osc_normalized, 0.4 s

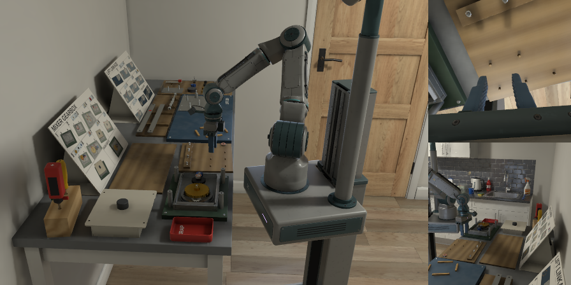R 249 -305 88, 0 1 -100, -43 -90 -1, 36. Base. Camera 562 1180 842, -19 -88 -44, -98 21 1

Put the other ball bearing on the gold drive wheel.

[-0.268, -0.542, -0.073, 0.006, -0.002, 0.096, 0.35, 0.000, 0.000, 0.000]
